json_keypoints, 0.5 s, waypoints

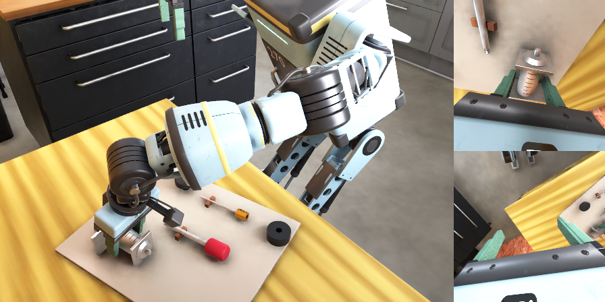R 432 2 279, 0 0 -100, 0 100 0, 110. L 661 376 39, 16 -20 -97, 83 56 2, 55. Base. Camera 668 898 648, -30 -71 -63, -92 39 -1
{"right": {"points": [431.7, 1.9, 399.2, 431.9, -63.1, 279.2, 431.9, 66.9, 279.3]}, "left": {"points": [641.1, 400.8, 154.9, 691.4, 397.3, 39.8, 629.7, 355.4, 38.3]}, "base": [0.0, 0.0, 0.000]}

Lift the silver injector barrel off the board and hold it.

{"right": {"points": [431.6, 1.9, 399.2, 431.9, -63.0, 279.2, 431.9, 67.0, 279.2]}, "left": {"points": [643.2, 397.7, 141.9, 693.5, 394.2, 26.8, 631.8, 352.3, 25.3]}, "base": [-0.2, 0.0, 0.000]}
